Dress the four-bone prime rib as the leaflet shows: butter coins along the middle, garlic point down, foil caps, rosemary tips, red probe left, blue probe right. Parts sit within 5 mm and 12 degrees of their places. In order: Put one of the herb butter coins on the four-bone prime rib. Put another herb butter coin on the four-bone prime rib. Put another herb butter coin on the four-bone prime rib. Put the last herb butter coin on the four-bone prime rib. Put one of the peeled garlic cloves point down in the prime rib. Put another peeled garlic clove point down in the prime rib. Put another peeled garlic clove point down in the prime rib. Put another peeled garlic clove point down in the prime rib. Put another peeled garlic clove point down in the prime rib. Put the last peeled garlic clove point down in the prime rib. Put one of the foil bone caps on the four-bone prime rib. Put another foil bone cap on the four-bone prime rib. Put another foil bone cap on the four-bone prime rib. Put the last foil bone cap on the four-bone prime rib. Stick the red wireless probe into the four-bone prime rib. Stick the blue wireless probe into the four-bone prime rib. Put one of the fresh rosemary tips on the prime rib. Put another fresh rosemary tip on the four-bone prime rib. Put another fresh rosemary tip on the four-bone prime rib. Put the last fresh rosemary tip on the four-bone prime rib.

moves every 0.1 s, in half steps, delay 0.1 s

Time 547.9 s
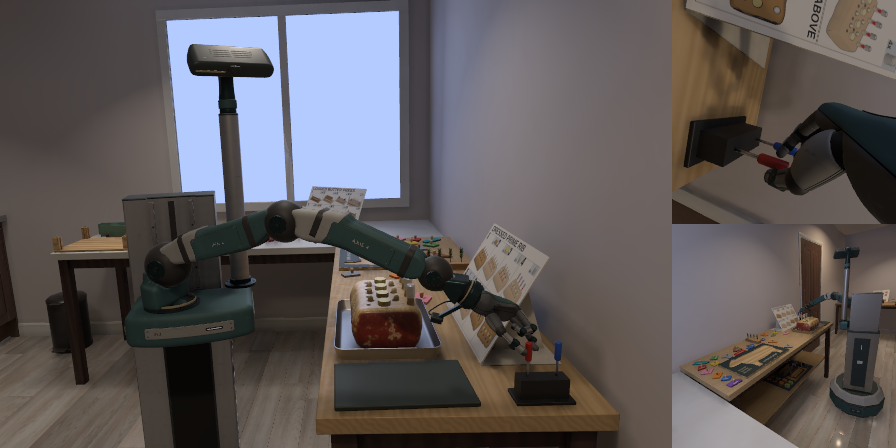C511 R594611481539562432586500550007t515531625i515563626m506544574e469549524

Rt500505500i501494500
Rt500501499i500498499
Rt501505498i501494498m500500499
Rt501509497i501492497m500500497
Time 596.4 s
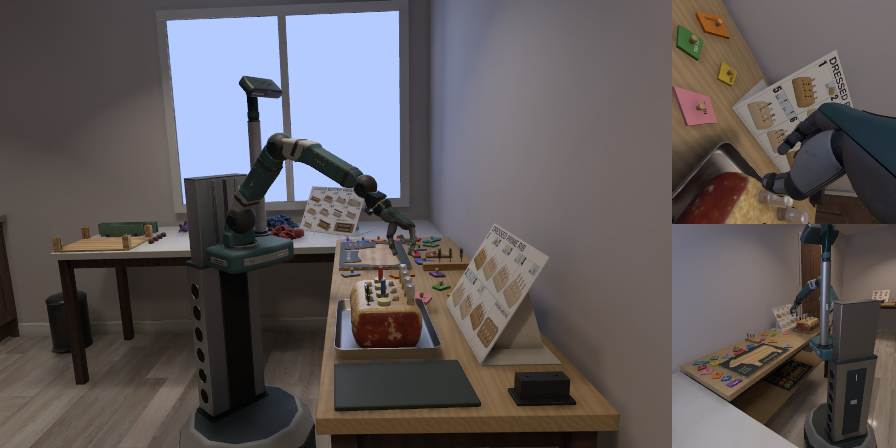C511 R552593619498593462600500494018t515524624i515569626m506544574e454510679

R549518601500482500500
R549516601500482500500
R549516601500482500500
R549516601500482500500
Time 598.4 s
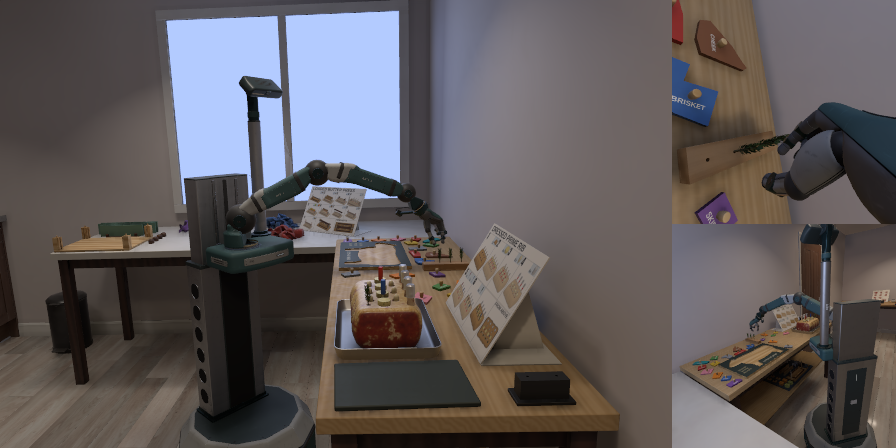C511 R602610720519593468585501553018t515524624i515569626m506544574e484539711

hold
R499500503
hold
hold
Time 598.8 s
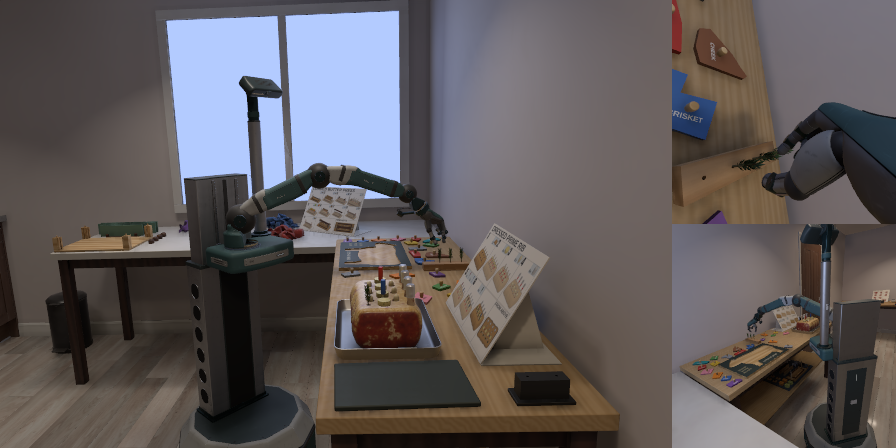C511 R603610723520593469584500554018t515524624i515569626m506544574e485539712

R500500500
R502506499
R502520499
R502532499
R500540500
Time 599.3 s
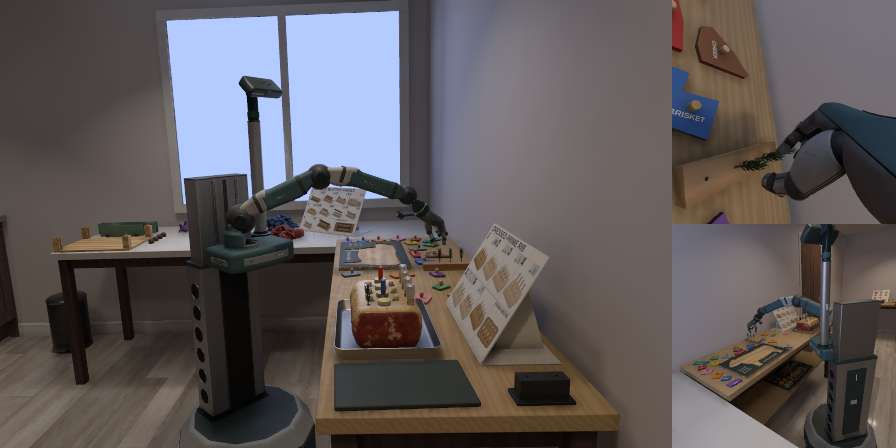C511 R604614723520593469584500553018t515524624i515569626m506544574e485541712

R500536500
R500524500
R500510500
hold
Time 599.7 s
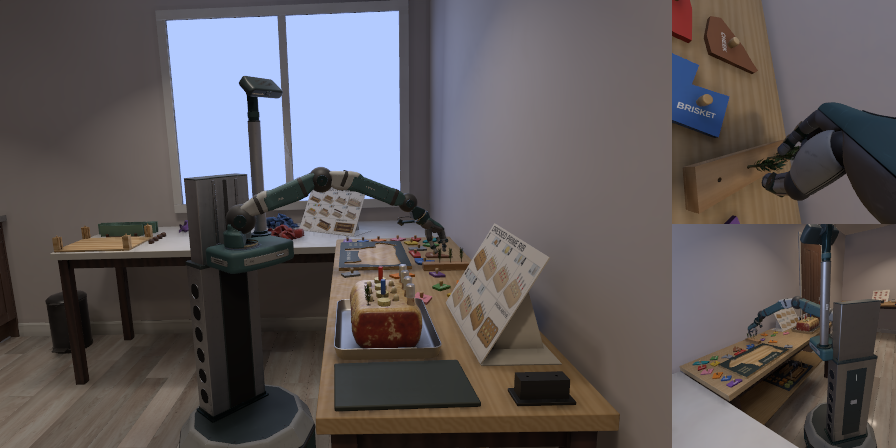C511 R604619723520593469584500553018t515524624i515569626m506544574e486543712

hold
Rt500506500i500494500
hold
Rt500506500i500494500
Rt500505500i500494500
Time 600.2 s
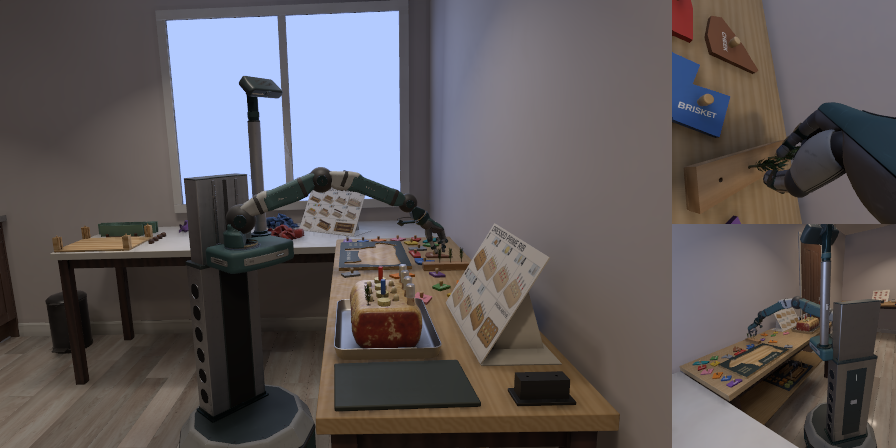C511 R604619723520593469584500554010t515529624i516564626m506544574e486543712

Rt500504500i500494500
Rt500504500i501494500
Rt500505500i501493500
Rt500504499i500495499
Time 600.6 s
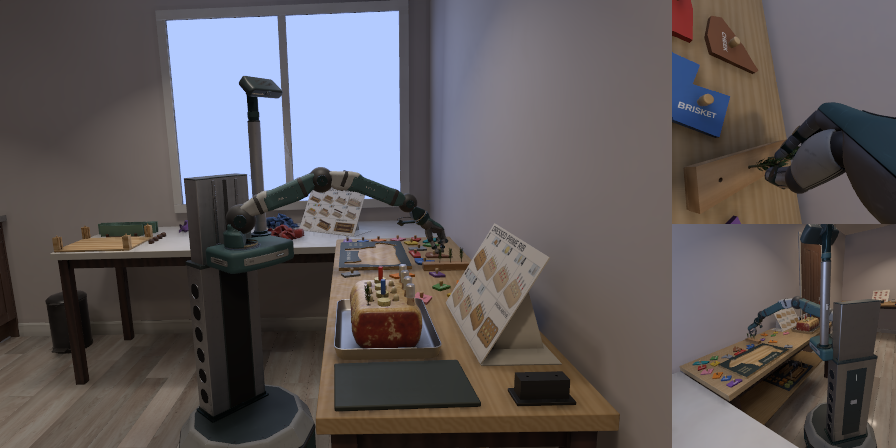C511 R604619723520593469584500554004t515532625i516559627m506544574e486543712

Rt501507498i501493497m500500497
Rt501507497
Rt501511497i502491497m500500497
Rm500500497
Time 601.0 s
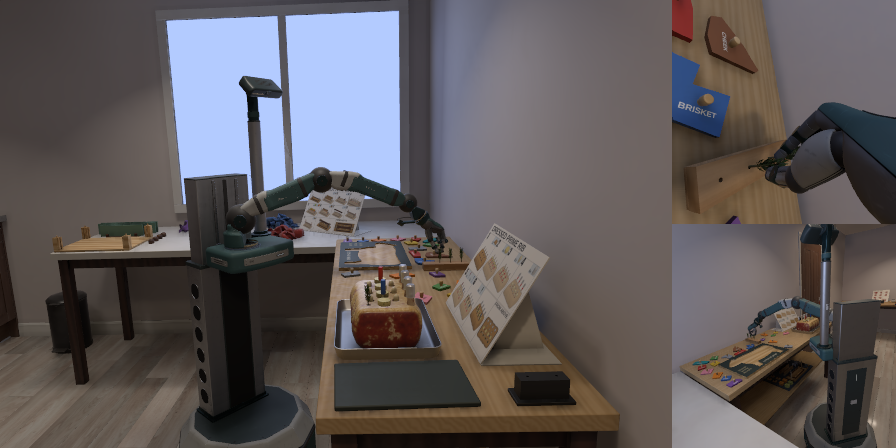C511 R604619723520593469584500554003t515533624i516558626m506544572e486543712

Rt501509498m500500497
hold
Rt501509498i501490497m500500497
R500494500
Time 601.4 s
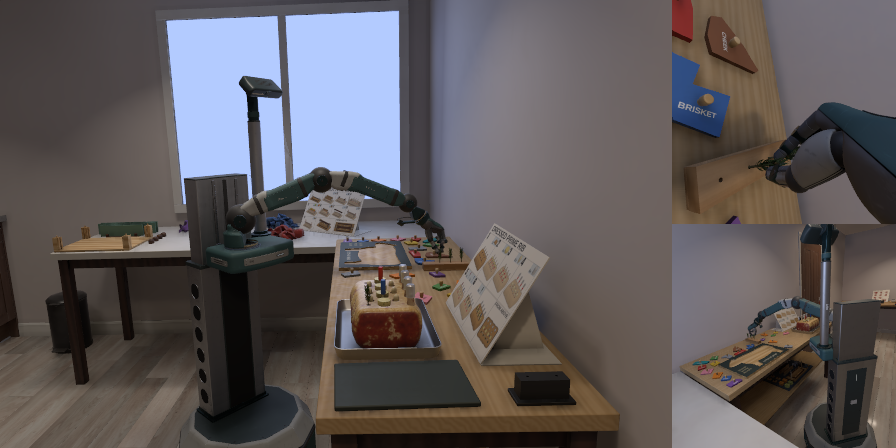C511 R604619723520593469584500554003t515533625i516558626m506544568e486543712

R500484500
R498468496m500500497
R494454494
R489448479500502500500
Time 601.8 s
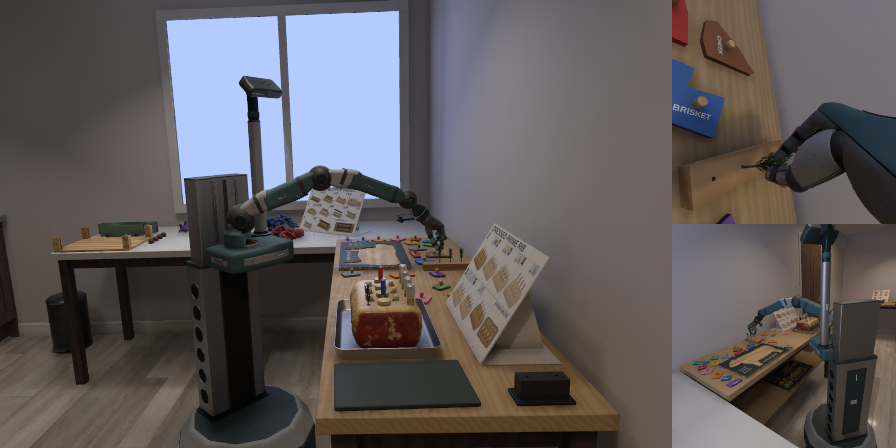C511 R603613722520593468585500553003t515533625i516557626m506544565e485540712

R477448456500506500500
R466448436501510502500
R461442426501510502500
R458442420500512500500
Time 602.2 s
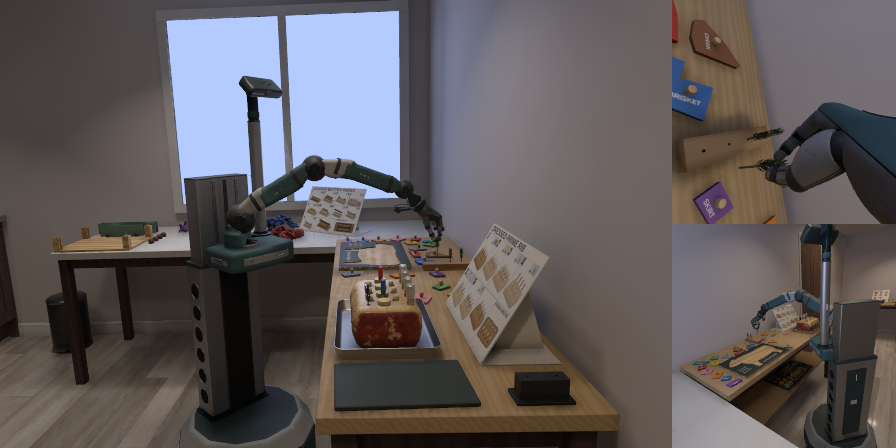C511 R597601710518593467588500548003t515533625i516557626m506544565e478529707

R457442419500512500500
R457442419499512503500
R459442418499512503500
R459440418500514500500
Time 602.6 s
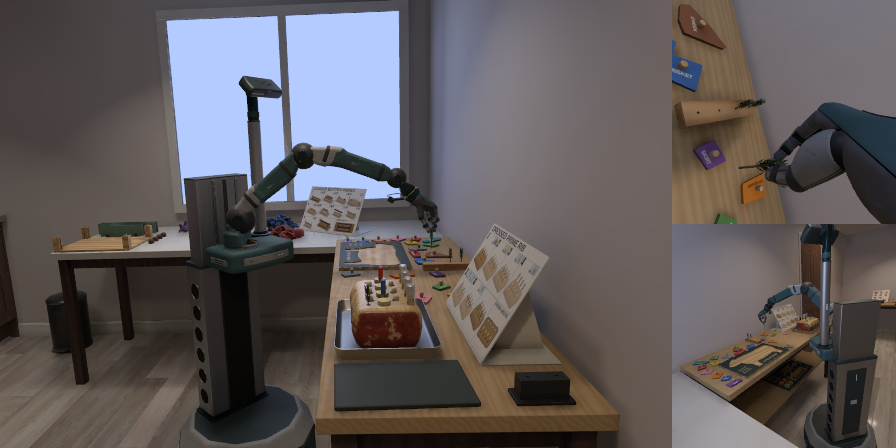C511 R588589693515593466592500540003t515533625i516557626m506544565e469517701

R458440416500514500500
R457444414501514502500t503510498i501492498
R457448414499514503500
R456454412500514500500
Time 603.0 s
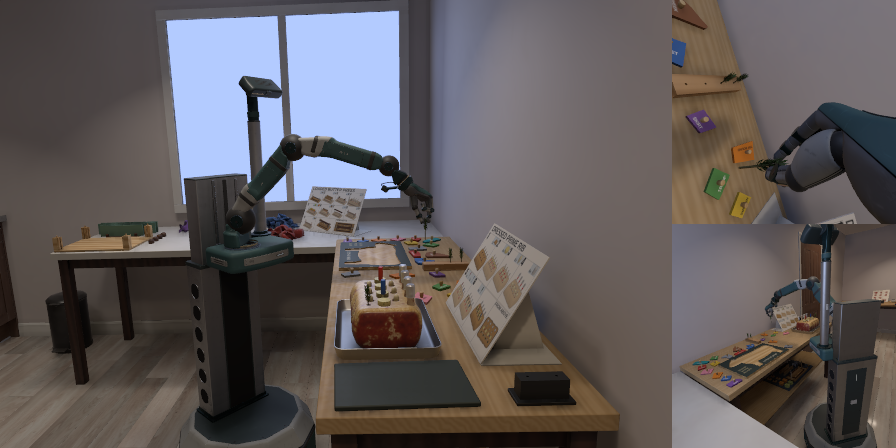C511 R579577676511593464595500530003t516534625i516558626m506544565e460510696

R452464410500516500500
R450472405500518500500
R450482402501518502500
R450492402499518503500
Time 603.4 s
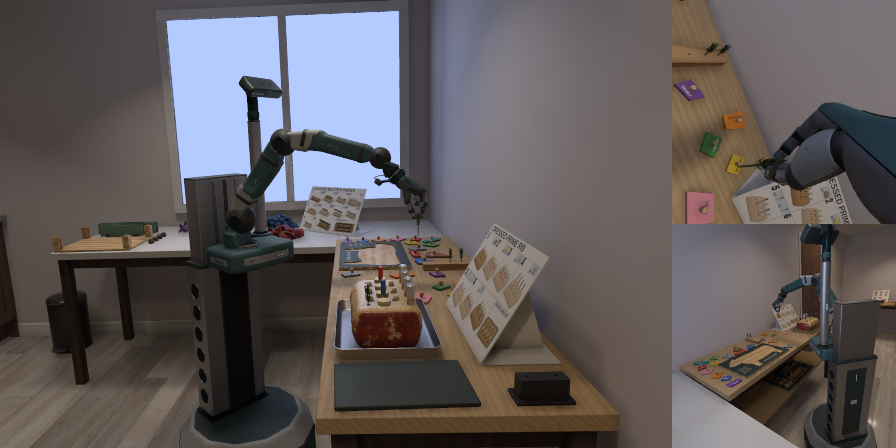C511 R568571656507593463598500518003t516534625i516559627m506544564e453506691

R450498402498518501500
R448498401500518500500
R448498401500518500500t500509497i501490497
R448500401500518500500
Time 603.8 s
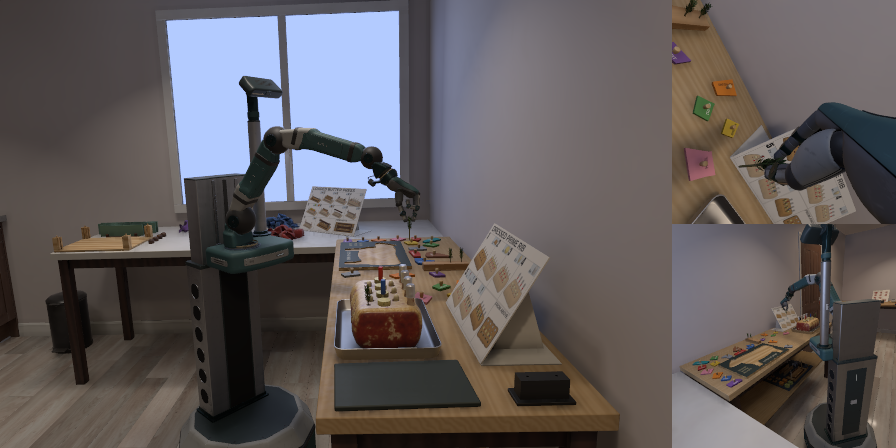C511 R557570636502593463600500504003t516534625i516558627m506544564e448504686

R449502400500520500500
R448500401500520500500
R448500401498518501500
R448500401498518501500
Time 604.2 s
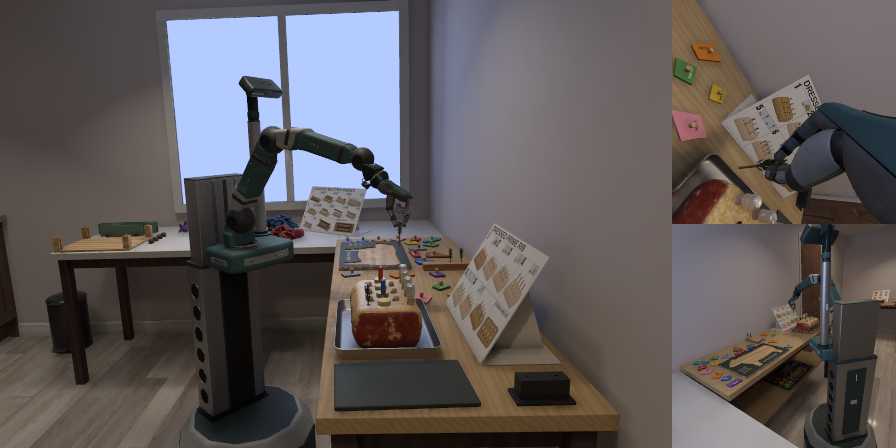C511 R547570616496593463599500490003t516534625i516558626m506544564e446504681

R448500401500518500500
R448498401500518500500
R446498402500518500500
R446500402500518500500
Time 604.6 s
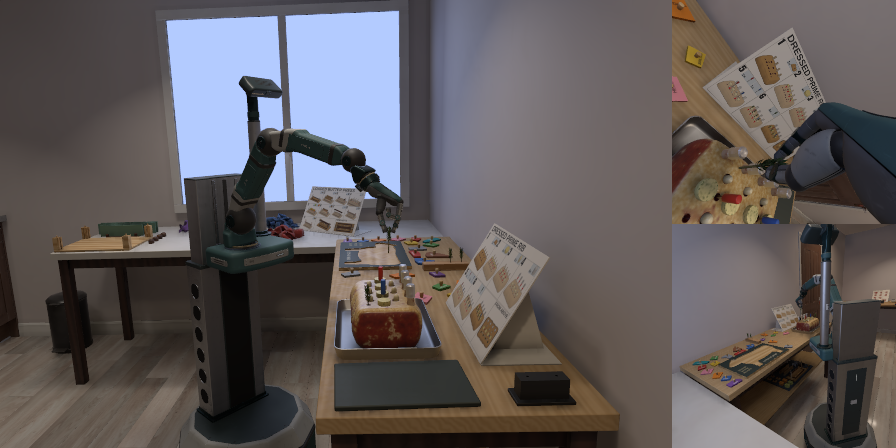C511 R536570595491593464597500476003t516534625i516558626m506544564e445506674

R448500401498518501500
R449506403498516501500
R448516405498516501500
R453536416499514498500
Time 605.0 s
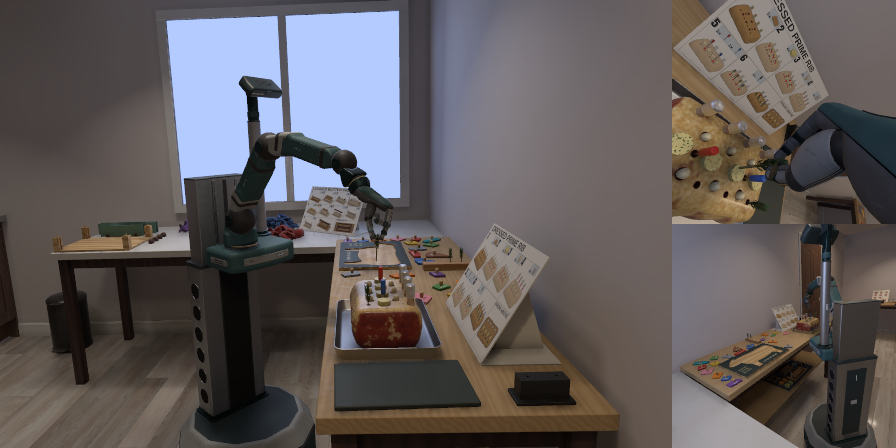C511 R525572575486593465593501464003t516534625i516558626m506544564e445511665

R463564434499512498500
R475576457500508500500
R487564480
R494540494
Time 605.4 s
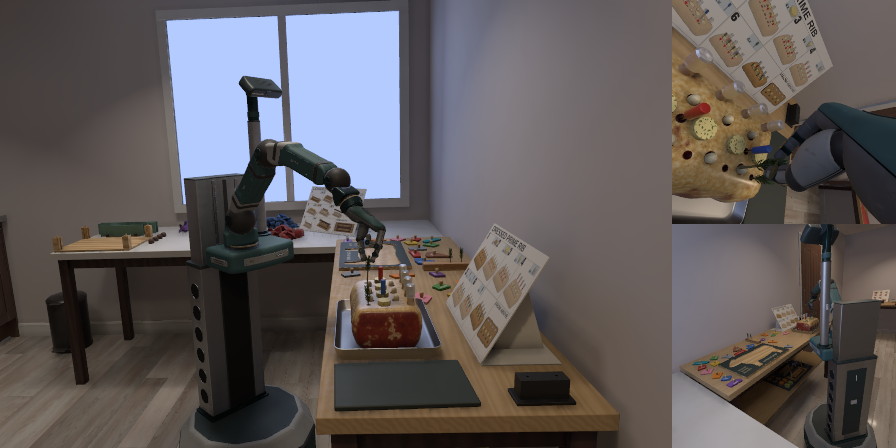C511 R520586565484593467591500458003t516534625i516558626m506544564e446516658

hold
hold
hold
R500500500
hold
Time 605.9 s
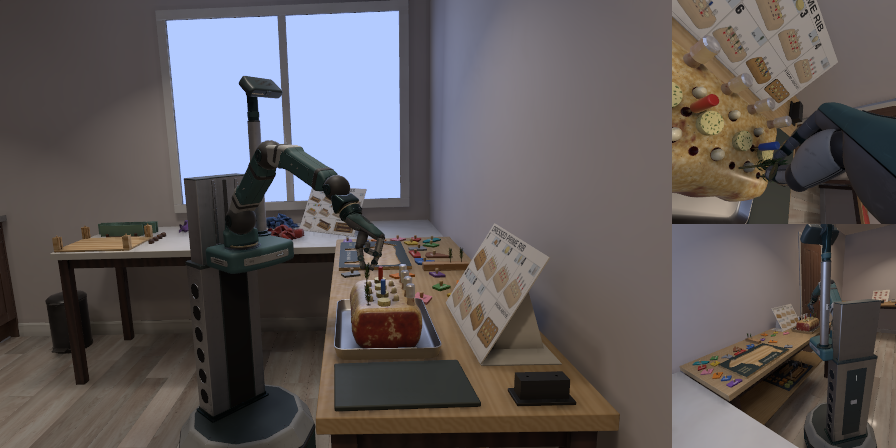C511 R519588565484593466591500458003t516534625i516558626m506544564e446516658

R502504499
R504508500
R506510499
R504510500
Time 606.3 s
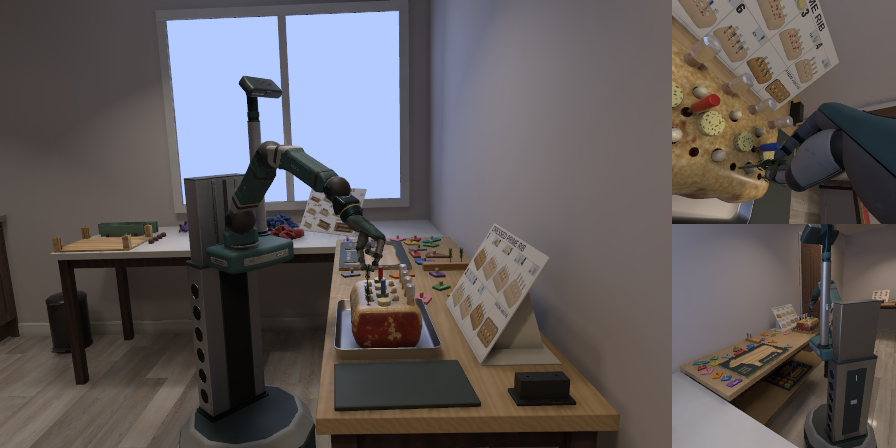C511 R520589565484593466591500458003t516534625i516558626m506544564e446517657

R500508500
R498510501
R500510500
R500510500
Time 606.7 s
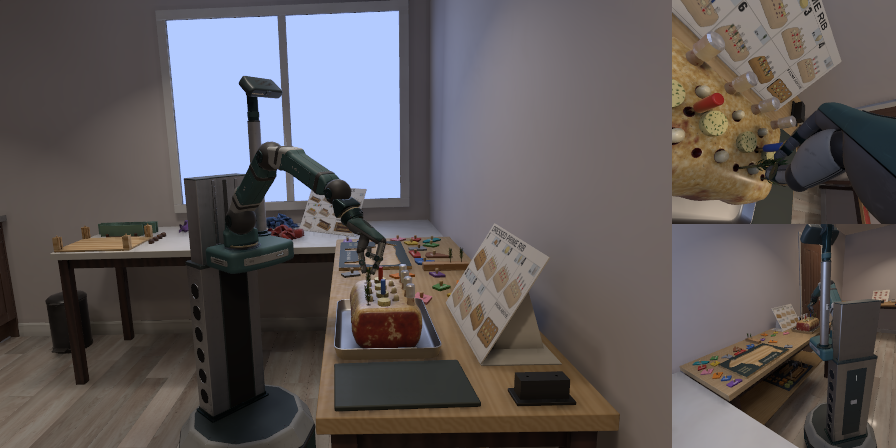C511 R520591565484593466591500458003t516534625i516558626m506544564e447517657

R500510500
R500510500
R500510500
R500508500
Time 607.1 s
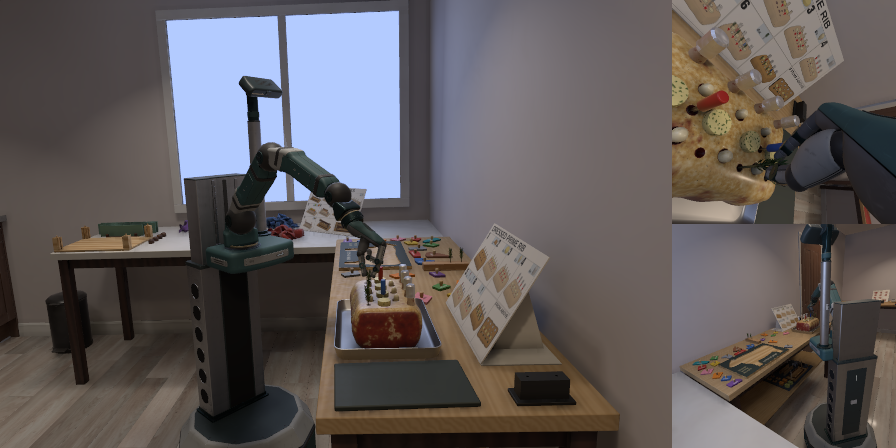C511 R520593565484593466591500458003t516534625i516558626m506544564e447518657

hold
hold
hold
R498510501
R496520500
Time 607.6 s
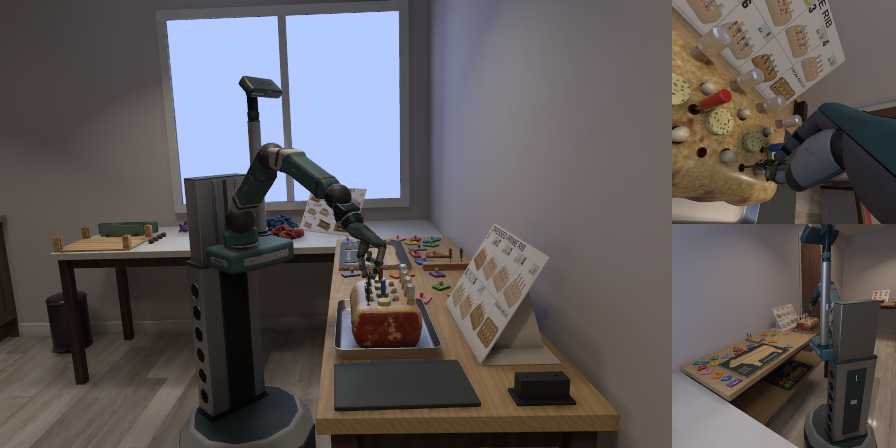C511 R520594565484593466591500458003t516534625i516558626m506544564e447518656

R496520500
R496514500t500507498i501493498
Rt500502499i500497499
Rt500499500i500501500
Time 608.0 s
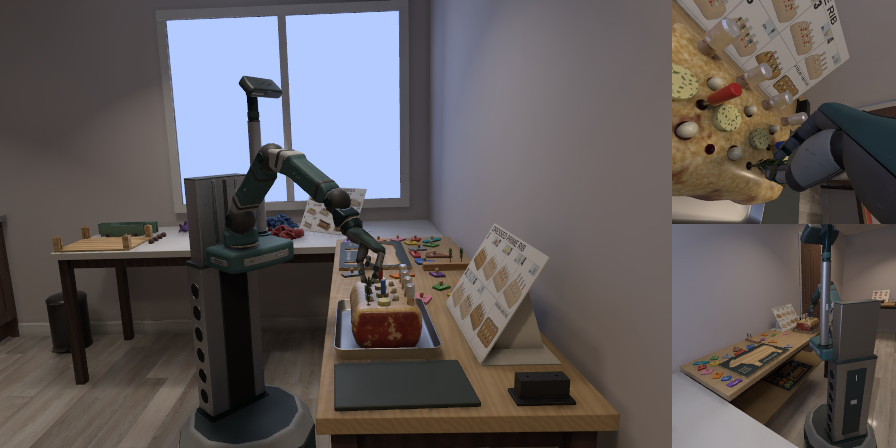C511 R519598565484593466591500458003t515533625i516558626m506544564e447518656

Rt500497500i500503500
Rt500495500i499505500
Rt500492500i499510499m500499504
Rt500495499i499507499m500500504
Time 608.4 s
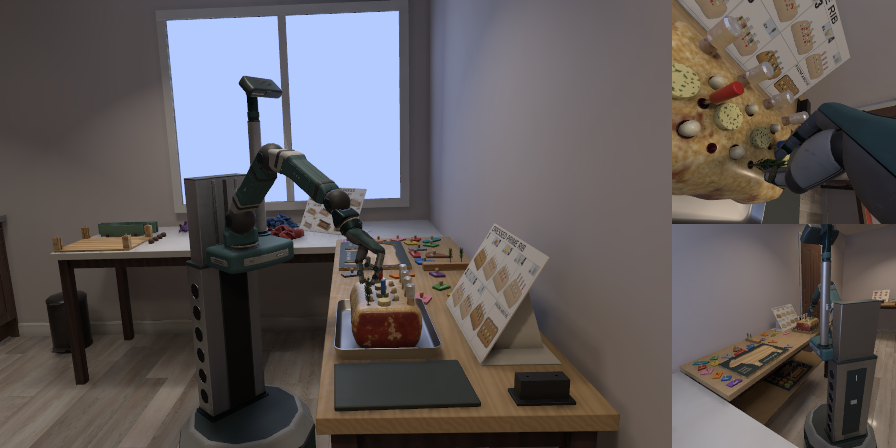C511 R519598565484593466591500458009t515529625i515562626m506544564e447518656

Rt500499499i500504499m500500504
Rm500500502
Ri500499500m500500502
Rm500500502
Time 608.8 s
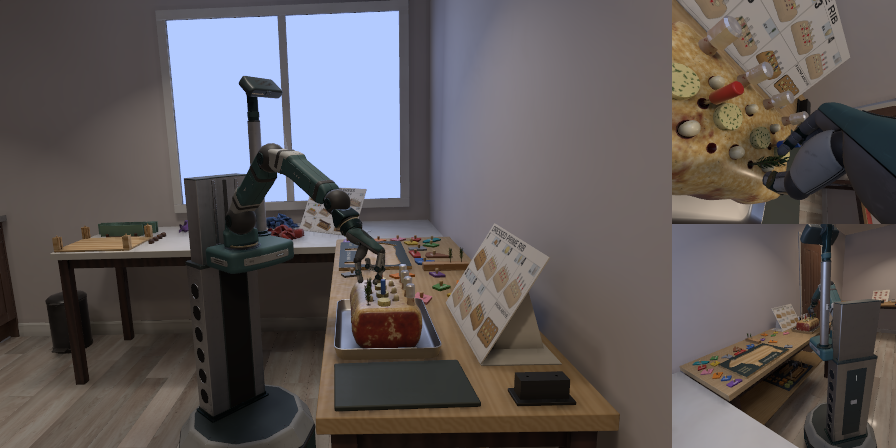C511 R519598565484593466591500458014t515527624i515567625m506543569e447518656

Rm500500502
Rm500500502
Rm500500502
Rm500500502
R500498500m500500502
R500488500m500500502
R500474500t500497500i500502500
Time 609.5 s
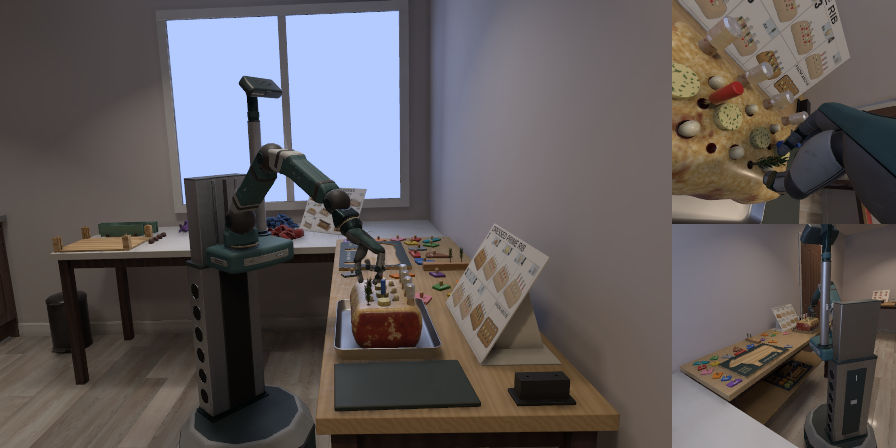C511 R519597565484593466591500458013t515527624i515567625m507543573e447518656

R501456502
R506448511500498500500i500502500
R523460540498492501500
R543480572498484501500
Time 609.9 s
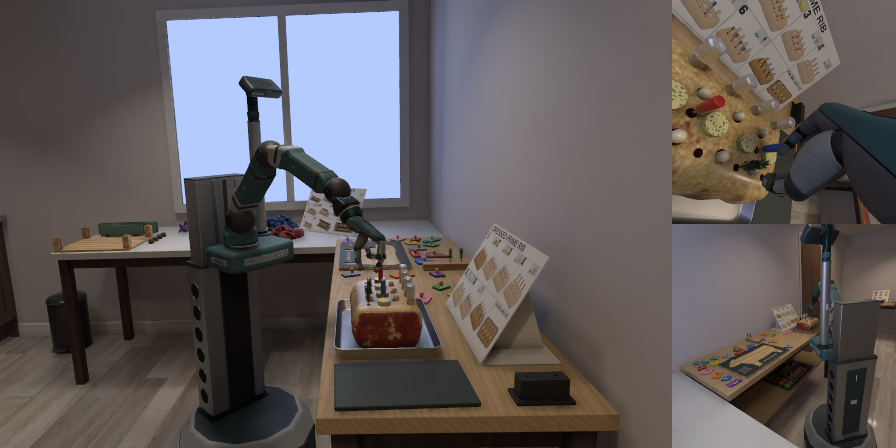C511 R521588568485593465592500461017t515524624i515569626m506543574e446515660

R554492589498482501500
R555498591498482501500
R553500592498480501500
R556500593498480501500
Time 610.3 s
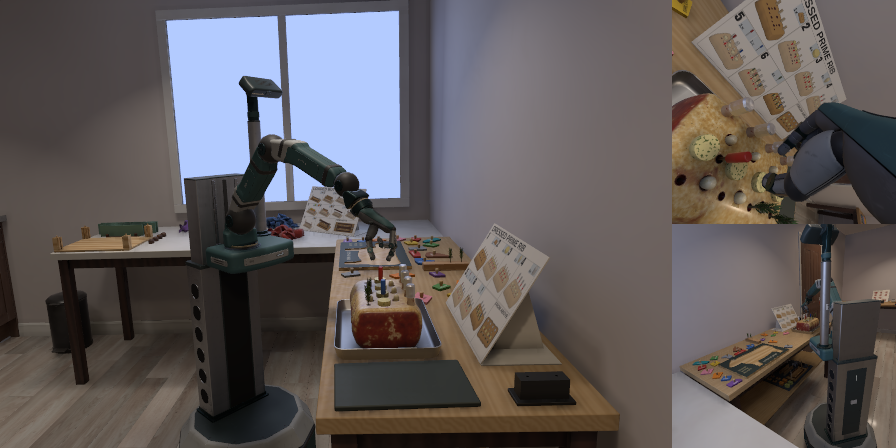C511 R531587585489592462596500473017t515524624i515569626m506543574e447511666

R556500593498480501500
R556500593497480499500
R556500593499480498500
R555500595500480500500
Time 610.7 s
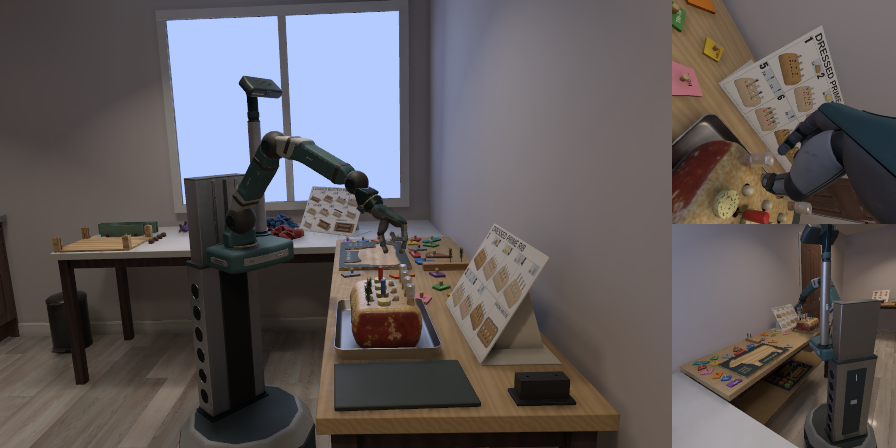C511 R544587607496591459599500489017t515524624i515569626m506543574e449508676

R557502594498480501500
R556500593498480501500
R556500593497480499500
R555500595499480498500
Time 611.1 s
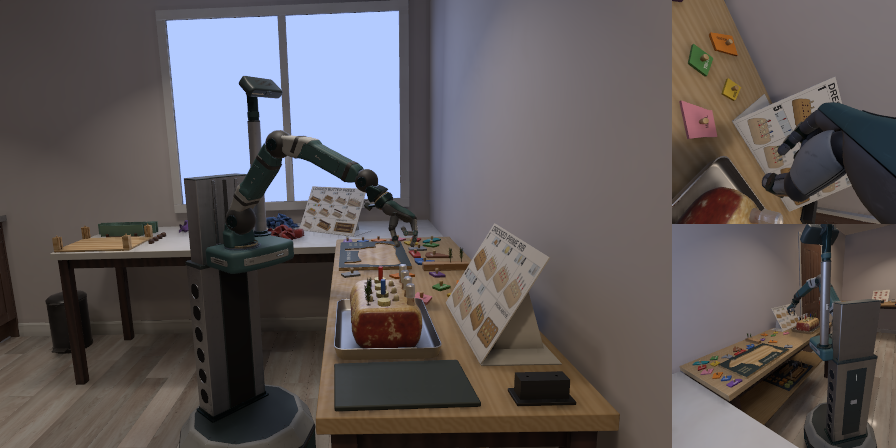C511 R556587626502590457600500505017t515524624i515569626m506543574e452508681

R555500595500480500500
R555500595498480501500
R554502594497480499500
R554500594499480498500
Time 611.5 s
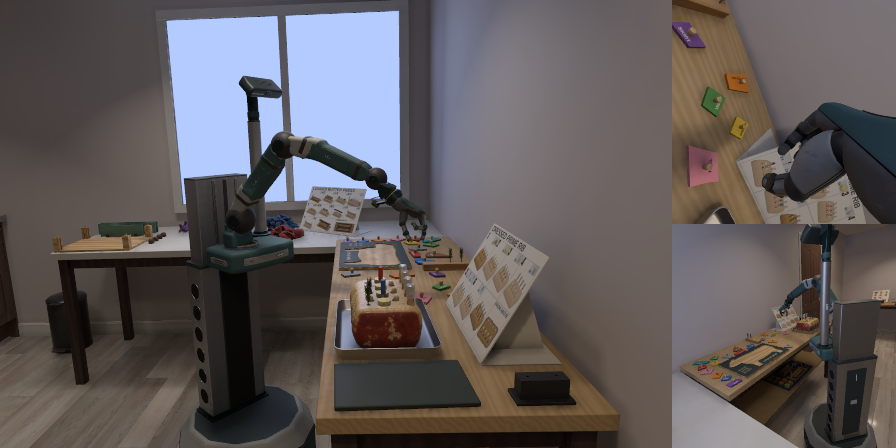C511 R568587646508590457598500519017t515524624i515569626m506543574e457509687

R554502594499482498500
R554506594499482498500
R553512592497482499500
R553516592497482499500
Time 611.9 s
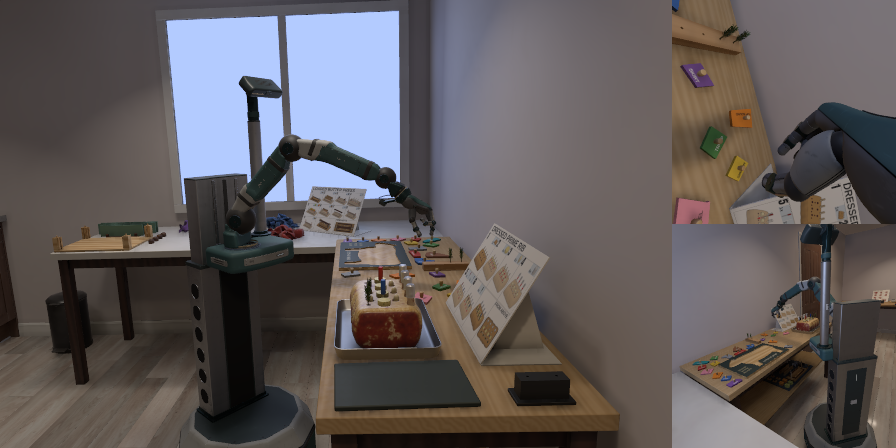C511 R580588665515589457594500533017t515524624i515569626m506543574e463513692

R553524592499482498500
R552530590499482498500
R549532589499484498500
R548534587499484498500
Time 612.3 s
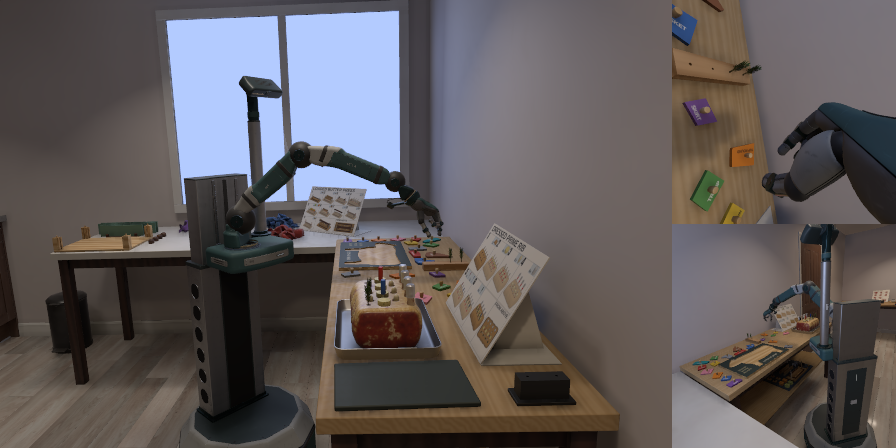C511 R591594684521588458590500545017t515524624i515569626m506543574e472520698

R549534589498484496500
R551534588498484496500
R551534588497484499500
R550536587497484499500
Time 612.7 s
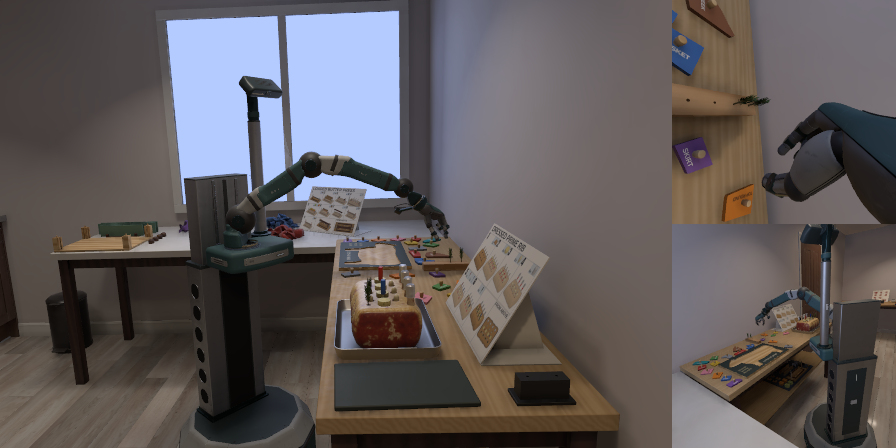C511 R602602703526588459584501555017t515524624i515569626m506543574e481532704

R548536587498486496500
R547534584498488496500
R538526568499490498500
R527520547499492498500
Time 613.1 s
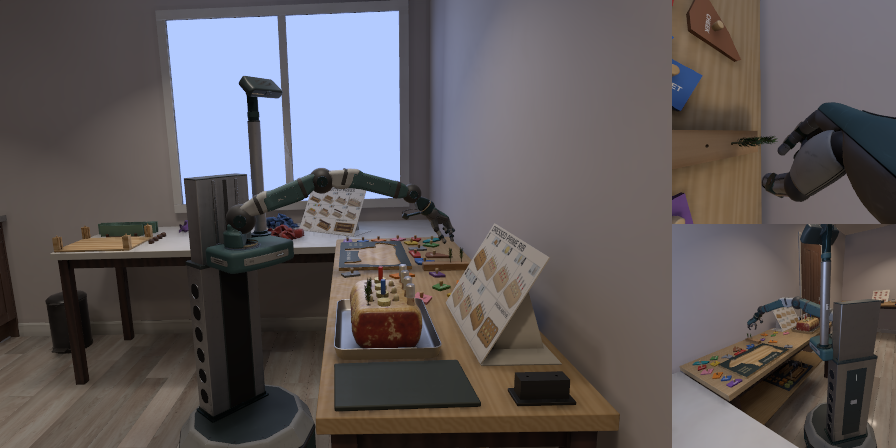C511 R612609719530587461578501563017t515524624i515569626m506543574e488548711

R513508525
R503502510
hold
hold
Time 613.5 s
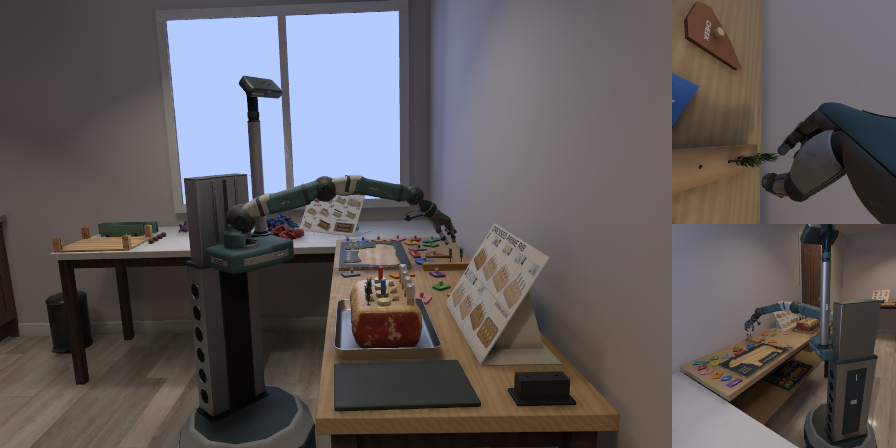C511 R614610723532587461577500564017t515524624i515569626m506543574e490552712

R503512501
R504526500
R502538499
R500540500
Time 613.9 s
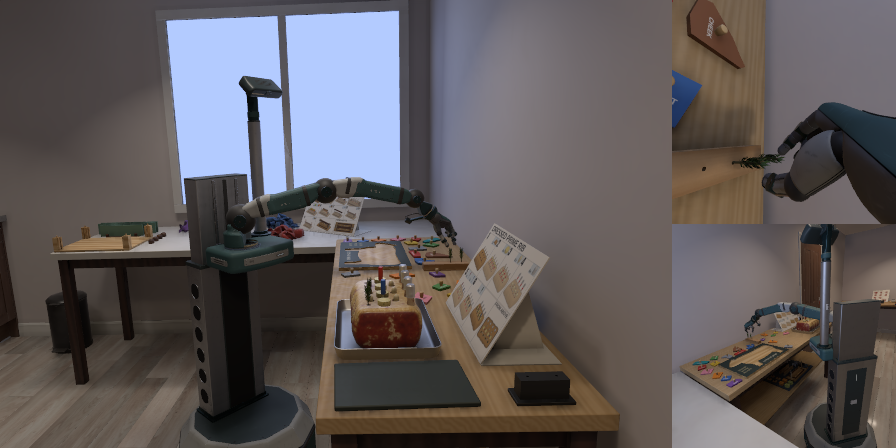C511 R614615723532587461577500564017t515524624i515569626m506543574e491555712

R500528500
R500516500
R499508498
hold
